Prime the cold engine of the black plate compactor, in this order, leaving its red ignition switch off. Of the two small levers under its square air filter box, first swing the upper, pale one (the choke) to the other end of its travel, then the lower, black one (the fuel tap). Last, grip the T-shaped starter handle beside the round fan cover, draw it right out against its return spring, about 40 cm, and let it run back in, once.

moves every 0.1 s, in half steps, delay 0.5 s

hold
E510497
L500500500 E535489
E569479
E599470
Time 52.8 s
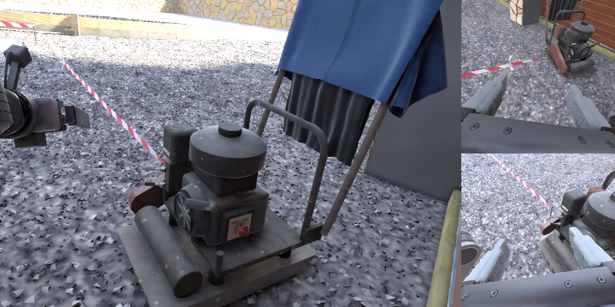C524 R424560394497542591597481513094e356553329 L268543559592539506505504400094e201545490

E614465
E610466
E586474
E552484
hold
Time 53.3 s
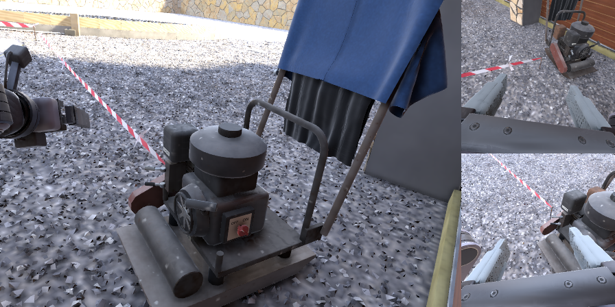C524 R424560394497542591597481513094e356553329 L268543559592539506505504400094e201545490

hold
hold
hold
hold
hold
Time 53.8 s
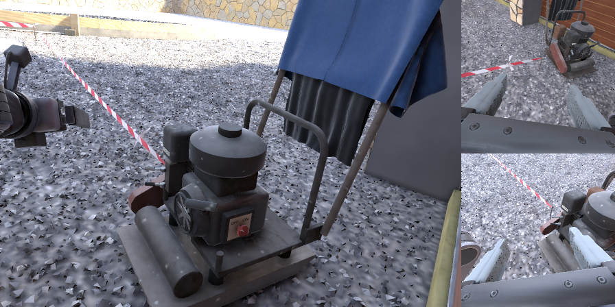C524 R424560394497542591597481513094e356553329 L268543559592539506505504400094e201545490

R500508510494490481500
R500516520487480459500
R501524530482468443500
R502528536477460432500
R501532543474450423500
R500534544473442417500
R503536544474436420500
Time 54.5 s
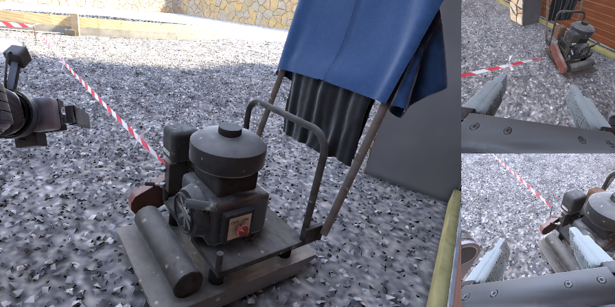C524 R424561395496545589594472518094e357553329 L268543559592539506505504400094e201545490

R503534544474432423500
R503534544475430425500
R503532544475428425500
R503532544475424428500
R503532544475422431500
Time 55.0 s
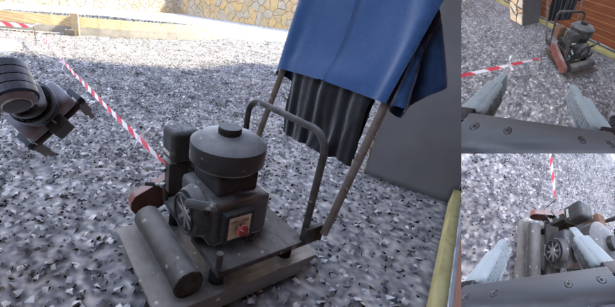C524 R424570406498566575540432561094e365553331 L268543559592539506505504400094e201545490

R505532545474422433500
R505530545473422434500
R505528545474420437500
R505530548474418437500
R505530548471420438500
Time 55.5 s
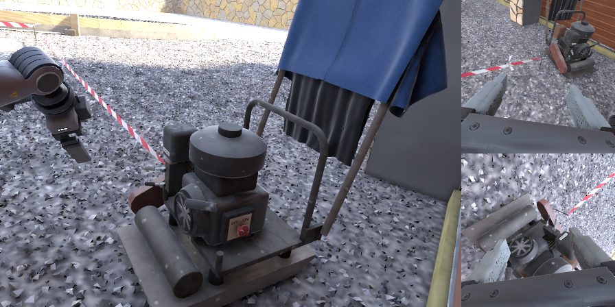C524 R425578417504581559456448573094e376549331 L268543559592539506505504400094e201545490

R505528548470420439500
R505528548469418441500
R505530548469418441500e523518551
R504528547467420440500e512528548
R502528548464420440500e510526549
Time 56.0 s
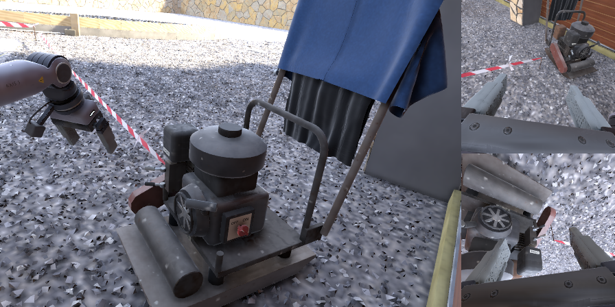C524 R426586429517587545403509521094e395540336 L268543559592539506505504400094e201545490

R505526552464420440500e510522549
R506526551462422439500
R503526551461424438500
R503524551461424438500
R505522548462430439500
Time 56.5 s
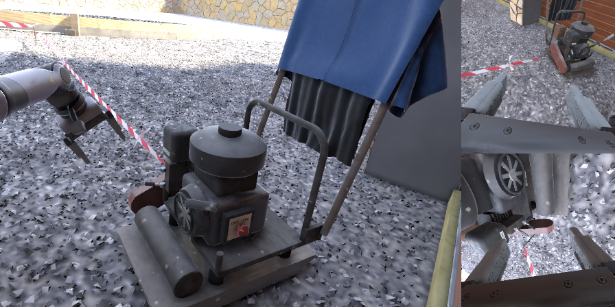C524 R428595444539584539444555438094e405543352 L268543559592539506505504400094e201545490

R503520544465438443500
R502516536472452453500
R501510526480466466500
R501506516488482482500
hold
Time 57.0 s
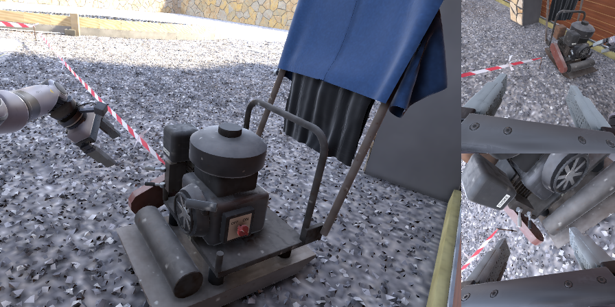C524 R429601456553573543522537410094e407547362 L268543559592539506505504400094e201545490

hold
hold
R509516509501506506500
R519532521501512513500
R526546533502518518500
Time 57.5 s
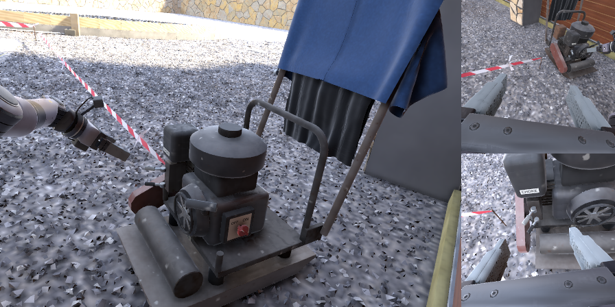C524 R430605465561562550564500423094e407549369 L268543559592539506505504400094e201545490

R531554536504522522500
R533558540503524524500
R533556540501524523500
R529552538503520520500
R528548533503518517500
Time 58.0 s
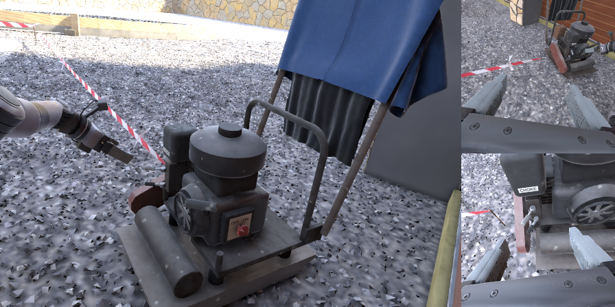C524 R432608467560564548561503420094e406550373 L268543559592539506505504400094e201545490

R525540527500510510500
R522534528
R520530524500500500500
R518526520
R512520504
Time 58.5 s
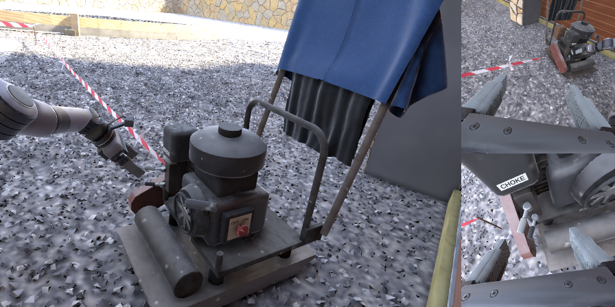C524 R441623478555575538541515410094e401555391 L268543559592539506505504400094e201545490

R510512490
R507510483
R506508482
R505506479
R506504477
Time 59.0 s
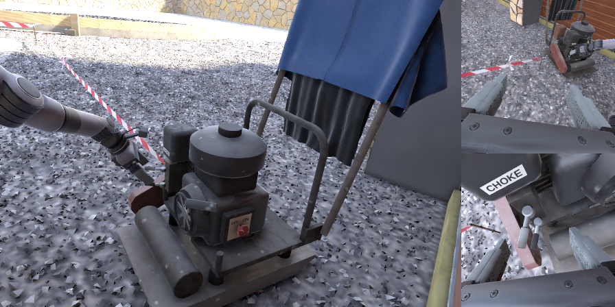C524 R447632484553577535536517408094e397555406 L268543559592539506505504400094e201545489

R510502468
R516502464
R518500464
R523500465
R522500469
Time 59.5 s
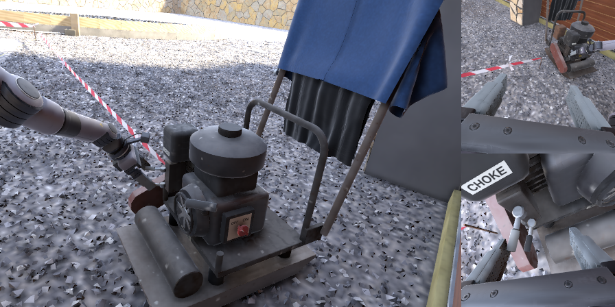C524 R448634482553577536537518409094e397556404 L268543559592539506505504400094e201545490

R525502469
R528502471
R533502472
R534500473
R533500474
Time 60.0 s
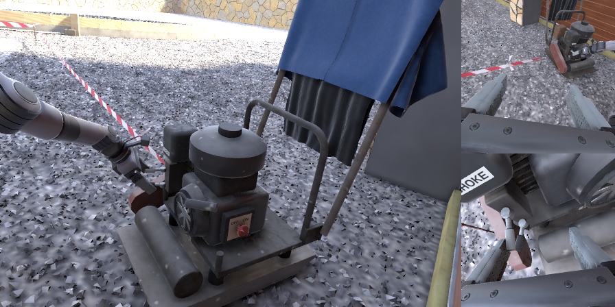C524 R450634476552577537538519409094e399556397 L268543559592539506505504400094e201545490

R526500481
hold
hold
R500498497
R479498509
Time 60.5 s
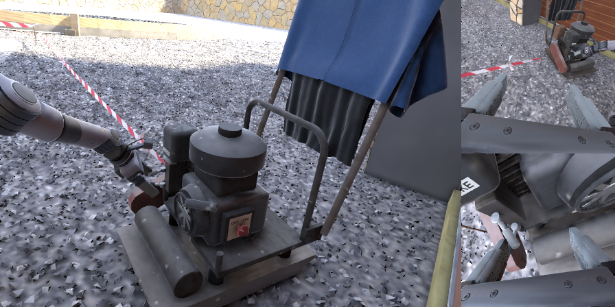C524 R453634472551577538539519410094e401555394 L268543559592539506505504400094e201545490

R455502529
R444512541
R463534538
R488552531500502500500
R503544524
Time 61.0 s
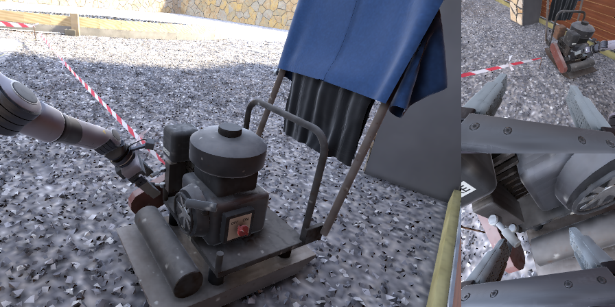C524 R453634471552577537538518409094e401555394 L268543559592539506505504400094e201545489

R507528517
R512520514
R509514504
R507510490
R508512481
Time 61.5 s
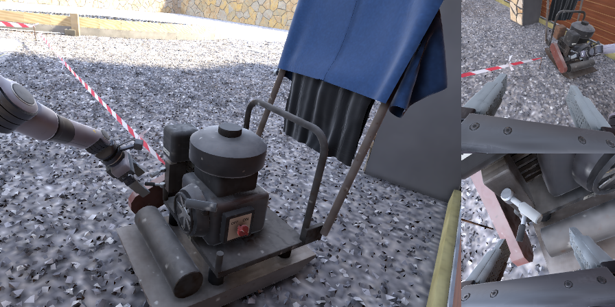C524 R444641480553577535536517408094e393558405 L268543559592539506505504400094e201545490

R506510482e503504492
R507508480e513512472
R509508474
R511504471
R510502468
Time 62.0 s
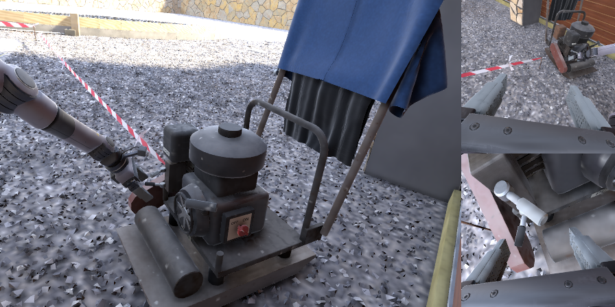C524 R447646482553577535536518408094e386554420 L268543559592539506505504400094e201545489

R514500466
R517500466
R523500465
R526498467
R529498469
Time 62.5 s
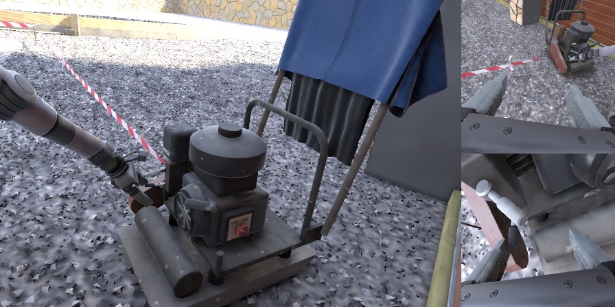C524 R448648477553577536536518409094e390557411 L268543559592539506505504400094e201545490

R530500472
R530500475
R529498476
R530498475
hold
